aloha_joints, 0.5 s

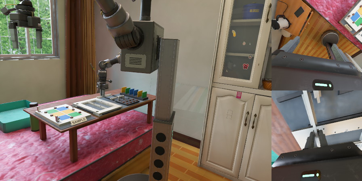R joints 61 43 -85 72 -68 -15 47, 522 -393 855, 1 0 -100, -93 38 0, 18. L joints -16 133 16 105 -72 38 123, 421 507 1311, 0 0 -100, 0 -100 0, 110. Torso joints 887. Base. Camera -243 1154 1337, 27 -93 -24, -96 -29 5
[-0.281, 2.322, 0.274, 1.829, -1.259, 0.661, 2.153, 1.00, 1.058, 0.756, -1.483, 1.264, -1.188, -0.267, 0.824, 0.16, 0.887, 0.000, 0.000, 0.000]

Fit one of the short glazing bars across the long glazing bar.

[-0.278, 2.322, 0.276, 1.833, -1.260, 0.661, 2.156, 1.00, 1.081, 0.487, -1.465, 1.185, -1.274, -0.339, 1.008, 0.00, 0.887, 0.000, 0.000, 0.000]
